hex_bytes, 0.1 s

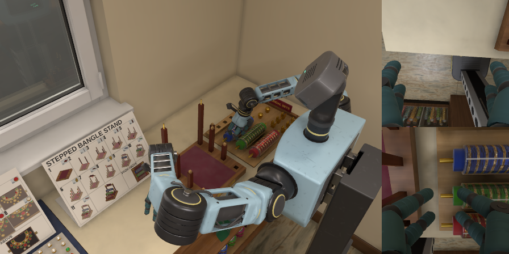R 211 1046 1135, -12 99 11, 69 0 72, 30, tips 19 -23 131, 19 23 131, -19 22 131, -19 -23 131. L -85 918 663, 0 100 0, 65 0 76, 112, tips 19 66 131, 19 -66 131, -19 -66 131, -19 66 131. Base. Camera 1174, 0 66 75, 100 0 0

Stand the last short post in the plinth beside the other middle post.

91681984F800800800BB9800800800800800800800800800800800800800800800800800800000800800800800800800800800800800800800800800800
